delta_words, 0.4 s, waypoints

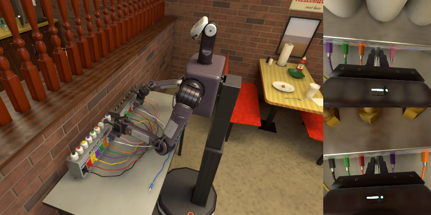R -184 1036 1378, -41 90 14, 31 -1 95, 13. L -305 1035 999, -41 90 13, 31 0 95, 13. Base. Camera 1878, 3 60 80, 100 -5 0

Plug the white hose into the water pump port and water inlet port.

R left 20 up 5 away 8 cw 1 tipleft 2 close 13 L right 7 up 1 near 1 tipaway 0 close 13 B500500500
